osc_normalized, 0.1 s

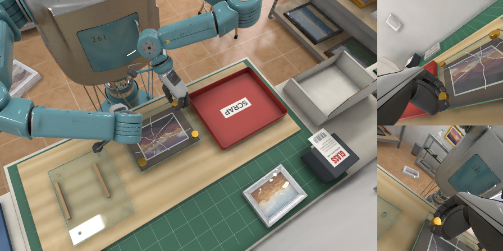R 398 -99 69, -1 1 -100, -99 14 1, 16, tips 15 30 124, 24 61 125, 6 62 125. L 397 91 68, 0 -1 -100, -92 -39 0, 17, tips 14 -30 124, 24 -60 125, 6 -62 125. Base. Camera 770 -130 768, -35 28 -89, 51 86 6

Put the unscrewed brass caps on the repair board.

[-0.001, 0.001, 0.008, 0.001, -0.009, 0.050, 0.97, 0.000, 0.000, 0.000, 0.000, 0.000, 0.000, 0.000, 0.000, 0.000, 0.001, 0.000, 0.008, 0.002, 0.005, 0.064, 0.96, 0.000, 0.000, 0.000, 0.000, 0.000, 0.000, 0.000, 0.000, 0.000, 0.000, 0.000, 0.000]
